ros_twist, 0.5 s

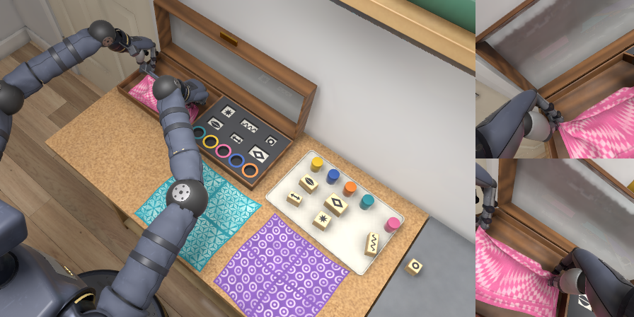R 710 57 44, 0 11 -99, 100 -9 -1, 0, tips 15 43 125, 16 59 126, 7 45 62, -11 43 56, -22 42 51. L 750 250 50, -2 -13 -99, -100 9 1, 0, tips 12 -45 121, 25 -46 124, 6 -56 123, -10 -43 56, -22 -42 51. Base. Camera 123 -504 1081, 43 27 -86, 57 -82 2

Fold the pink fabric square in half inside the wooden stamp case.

right_twist: {linear: {x: 0.040, y: -0.006, z: -0.028}, angular: {x: -0.02, y: 0.00, z: 0.01}}
right_gripper: {position: 0.000}
right_thumb: {thumb_x: 0.000, thumb_y: 0.000, thumb_z: 0.000}
right_index: {index_x: 0.000, index_y: 0.000, index_z: 0.000}
right_middle: {middle_x: 0.000, middle_y: 0.000, middle_z: 0.000}
right_ring: {ring_x: 0.000, ring_y: 0.000, ring_z: 0.000}
right_little: {little_x: 0.000, little_y: 0.000, little_z: 0.000}
left_twist: {linear: {x: 0.046, y: -0.004, z: -0.039}, angular: {x: 0.00, y: 0.00, z: 0.00}}
left_gripper: {position: 0.000}
left_thumb: {thumb_x: 0.000, thumb_y: 0.000, thumb_z: 0.000}
left_index: {index_x: 0.000, index_y: 0.000, index_z: 0.000}
left_middle: {middle_x: 0.000, middle_y: 0.000, middle_z: 0.000}
left_ring: {ring_x: 0.000, ring_y: 0.000, ring_z: 0.000}
left_little: {little_x: 0.000, little_y: 0.000, little_z: 0.000}
cmd_vel: {linear: {x: 0.000, y: 0.000}, angular: {z: 0.000}}
